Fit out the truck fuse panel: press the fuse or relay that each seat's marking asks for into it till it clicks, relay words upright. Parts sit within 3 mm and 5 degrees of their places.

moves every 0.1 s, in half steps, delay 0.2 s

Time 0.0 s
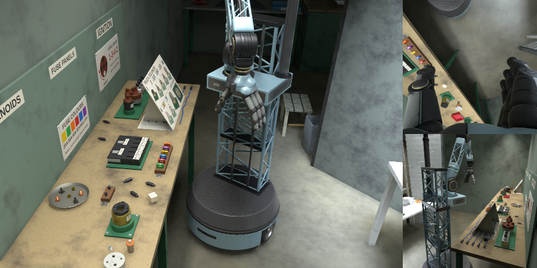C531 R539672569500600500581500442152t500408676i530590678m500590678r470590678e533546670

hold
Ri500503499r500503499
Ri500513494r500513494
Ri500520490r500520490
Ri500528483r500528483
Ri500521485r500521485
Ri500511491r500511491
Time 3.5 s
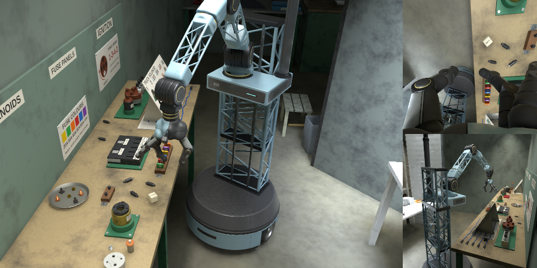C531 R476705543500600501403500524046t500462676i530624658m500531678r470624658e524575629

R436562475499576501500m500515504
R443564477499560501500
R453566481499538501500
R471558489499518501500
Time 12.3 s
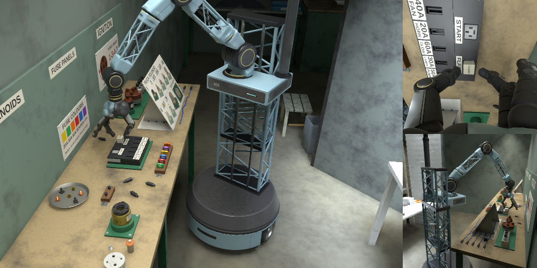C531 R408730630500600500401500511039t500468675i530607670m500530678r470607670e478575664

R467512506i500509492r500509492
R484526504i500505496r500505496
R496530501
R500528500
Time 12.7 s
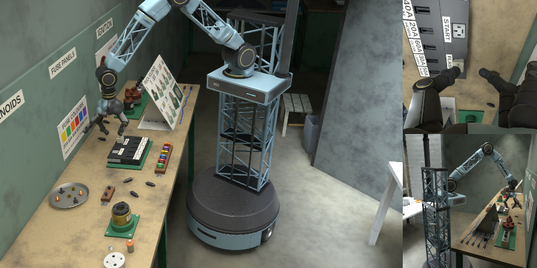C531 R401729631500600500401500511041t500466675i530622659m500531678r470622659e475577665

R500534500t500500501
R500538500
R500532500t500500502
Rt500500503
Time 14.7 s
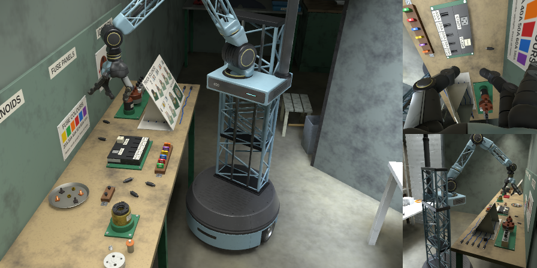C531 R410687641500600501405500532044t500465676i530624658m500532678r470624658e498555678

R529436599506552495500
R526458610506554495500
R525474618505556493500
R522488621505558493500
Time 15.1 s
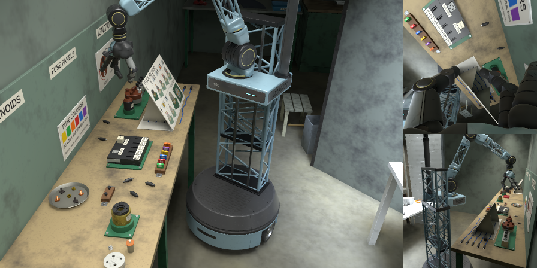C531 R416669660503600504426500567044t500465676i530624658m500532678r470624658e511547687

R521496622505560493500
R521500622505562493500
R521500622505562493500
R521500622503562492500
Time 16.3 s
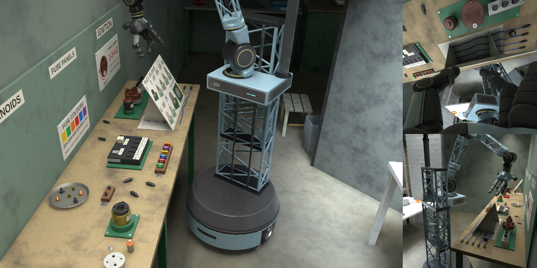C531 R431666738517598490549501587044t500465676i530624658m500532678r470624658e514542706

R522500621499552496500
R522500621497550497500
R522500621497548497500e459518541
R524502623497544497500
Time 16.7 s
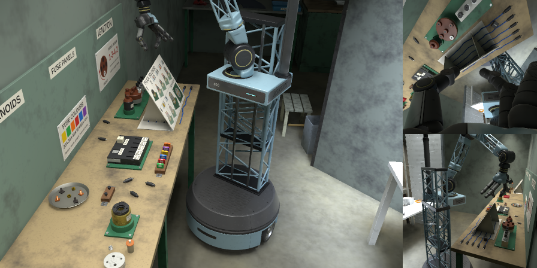C531 R435666760515597482576500565044t500465676i530624658m500532678r470624658e507545712

R524502623497540497500
R522502621499536499500
R523508615499530499500
R524532603
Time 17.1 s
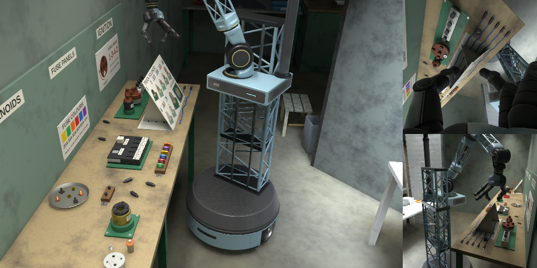C531 R441667789509596474594500533044t500465676i530624658m500532678r470624658e497549721

R522560583500506500500
R518588546
R515608510
R514618479
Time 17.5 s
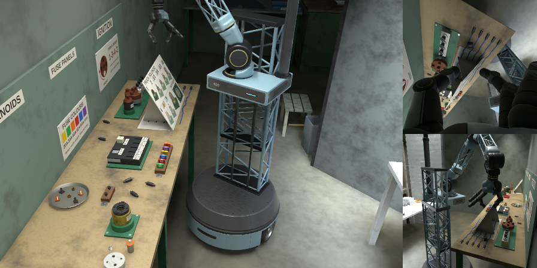C531 R445675809507596472597500523044t500465676i530624658m500532678r470624658e486557733

R510616464
R507614455
R506610454
R506596459
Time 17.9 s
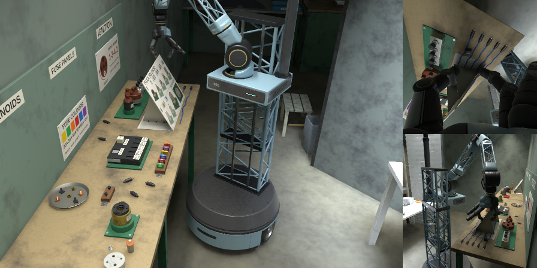C531 R448700805507596472597500523044t500465676i530624658m500532678r470624658e477564737

R505578468
R504554477
R503534486
R502516493
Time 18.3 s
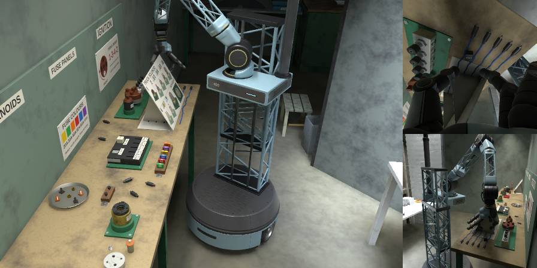C531 R449719797507596473597500523044t500465676i530624658m500532678r470624658e469571737

R500506497
hold
hold
hold
R500512497
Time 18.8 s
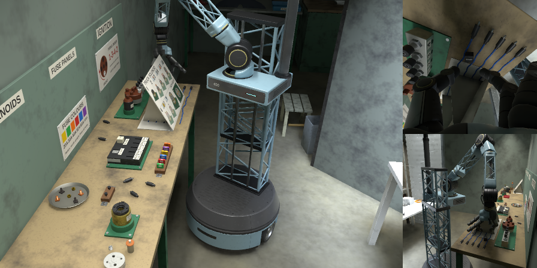C531 R449722796507596473597500523044t500465676i530624658m500532678r470624658e468572738

R500528494
R500550492
R499566490
R501568486
R502556487
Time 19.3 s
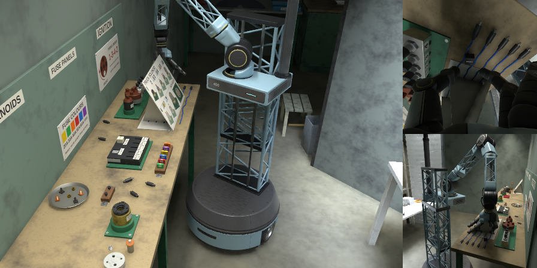C531 R449728795507596473597500523044t500465676i530624658m500532678r470624658e465575739

R503538489
R502524493
R502512496
R501506499
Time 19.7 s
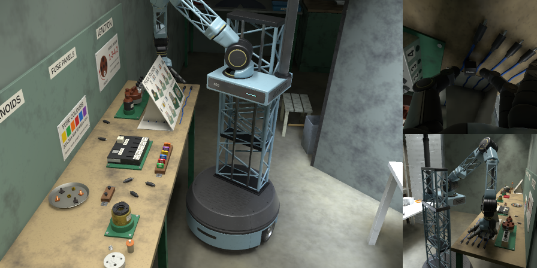C531 R449740792507596473597500523044t500465676i530624658m500532678r470624658e460582742

hold
hold
hold
Rt500504500m500497500
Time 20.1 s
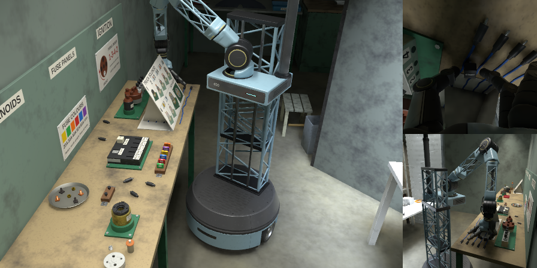C531 R449742792507596473597500523044t500465676i530624658m500532678r470624658e459583743

R501500499501498501500t500507500m500494500
Rt500510500m500490500
Rt500511500m500489500
Rt500506498i500499500m500492498r500499500
R500496500t500513495i500496503m500481493r500496503
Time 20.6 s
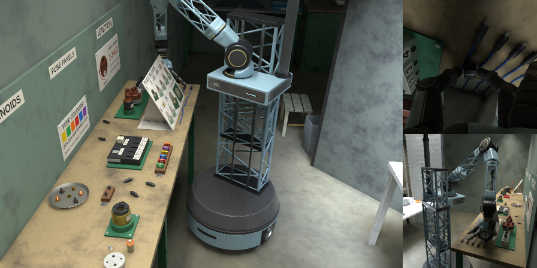C531 R449742792506596474597500524030t500472676i530624658m500525678r470624658e459583743

R500484500t500520492i500493506m500470486r500493505
R500466503t500522491i500493505m500468485r500493505
R500438511i500494504r500495504
R498412524i500495503m500468485r500498502
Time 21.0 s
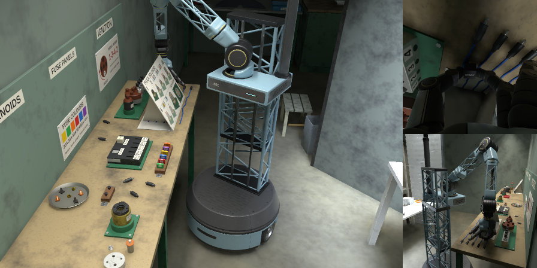C531 R449741792506596474597500524022t500476675i530617664m500522677r470616664e460582742

R494392535i500499501
R493384542r500499500
R493384545
R493384545i500501499r500497502e544460497
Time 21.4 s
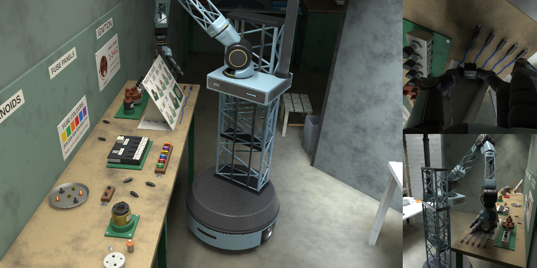C531 R449721797506596474597500524021t500477675i530606672m500522677r470609669e467573738

R493382545r500494504
R493382545
R491382541r500497501
R489380529
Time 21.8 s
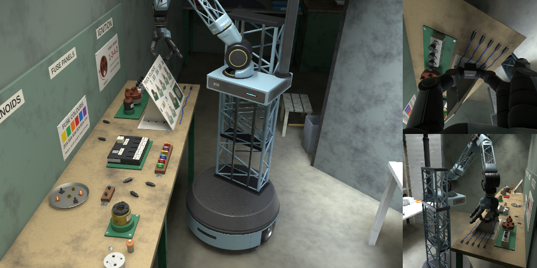C531 R447696807506596474597500524021t500477675i530604673m500522677r470605672e477564736

R486384505r500499500
R481394474r500496502
R478424433500498500500r500494503
R478454400499496499500
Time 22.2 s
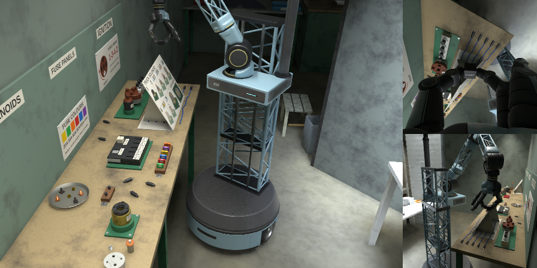C531 R445671810506596474597500524021t500477675i530603674m500522677r470602673e485558734

R479480380499490499500
R478494376499486499500r500497501
R479500375500484500500
R479500375500482500500
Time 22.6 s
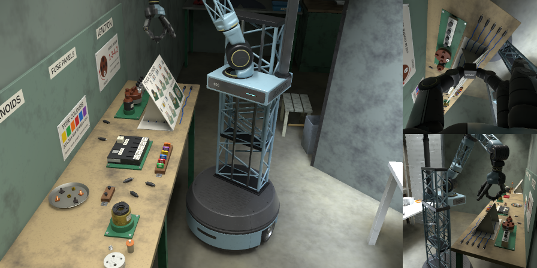C531 R440663789507596475596500528021t500477675i530603674m500521677r470597676e496550723

R479500375500482500500
R479500375497480500500
R479500378497480500500
R479498378499478499500
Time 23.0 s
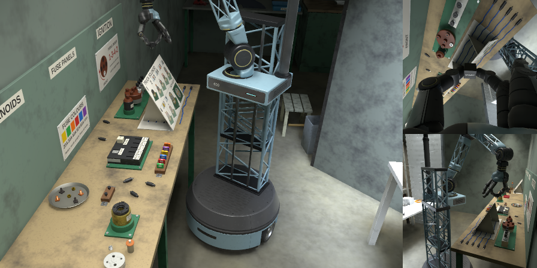C531 R436663766510597476592500539021t500477675i530603674m500521677r470595676e506545713

R479498375500478500500
R479500375499476501500
R481500376497476500500
R481500376499476499500
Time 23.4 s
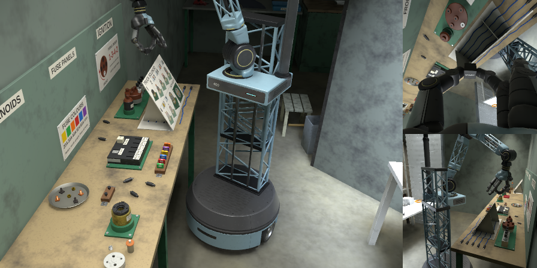C531 R431663737515597478584500555021t500477675i530603674m500521677r470595676e512543707

R479500375500476500500
R481500376499476501500
R481500376497476500500
R478500376497476500500
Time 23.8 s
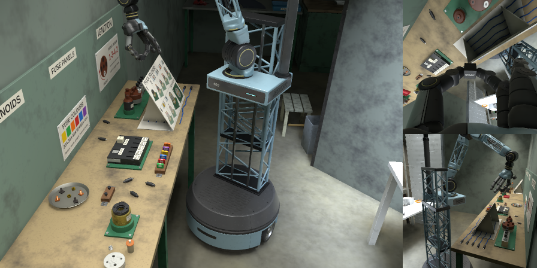C531 R427663714518596481574499567021t500477675i530603674m500521677r470595676e514543701

R478500376499474501500
R481498376499474501500e481514465
R481500376499476501500
R479502378497476500500
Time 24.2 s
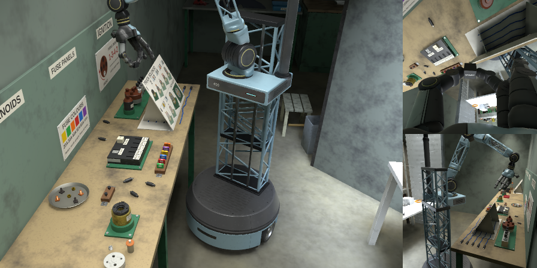C531 R422663684522596485558499581021t500477675i530603674m500521677r470595676e512545693

R479510375499476499500
R479520378500478500500
R479536383499478501500
R480550390497478500500
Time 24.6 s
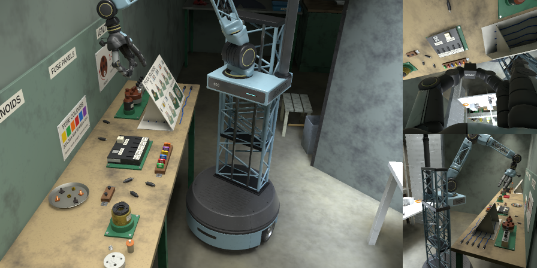C531 R418664658525596489543499590021t500477675i530603674m500521677r470595676e506549683

R478568400497480500500
R478584409499482501500
R480596423499482501500
R483604434499482501500
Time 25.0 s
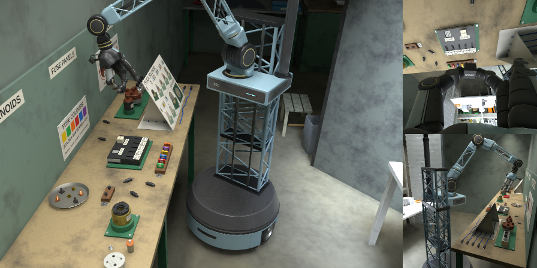C531 R413676635527596493528499596021t500477675i530603674m500521677r470595676e497559670

R484610441499484501500
R484612444499486501500
R484612447
R483612450499496501500
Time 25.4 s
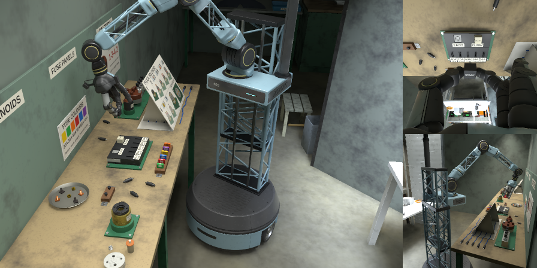C531 R410695622527596496517499599021t500477675i530603674m500521677r470595676e487572658

R486608458
R490600468
R495574486
R496544498
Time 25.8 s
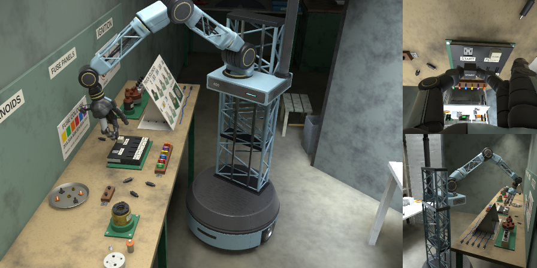C531 R407721610528596498512499599021t500477675i530603674m500521677r470595676e477588648

R498520504
hold
R501502501499500501500
hold
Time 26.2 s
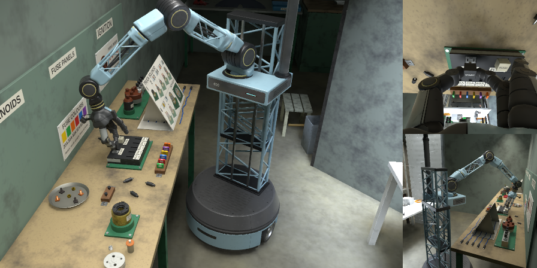C531 R406730609527596497512500599021t500477675i530603674m500522677r470595676e474594645

hold
hold
hold
R497504503500502500500
R496508504
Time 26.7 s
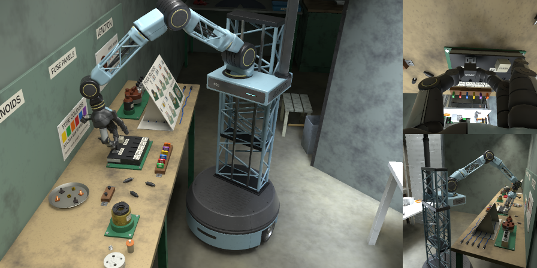C531 R406730609527596497512500599021t500477675i530603674m500522677r470595676e474594645

R497512503500502500500
R499512501
R500512500
R500510500
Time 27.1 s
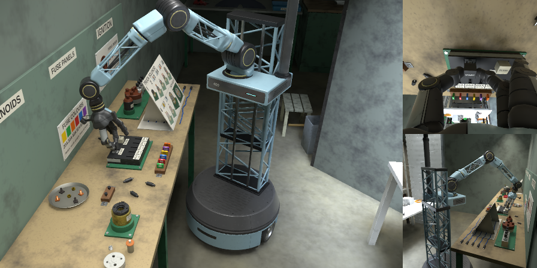C531 R406732610527596496513500599021t500477675i530603674m500522677r470595676e473595645

R500510500
R500510500
R500510500
R499510501
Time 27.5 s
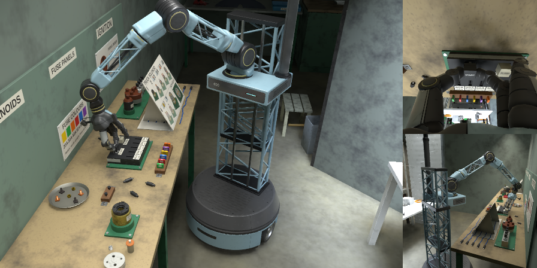C531 R406734610527596496513500599021t500477675i530603674m500522677r470595676e472596645

hold
hold
hold
Rt500510497i500503498m500483494
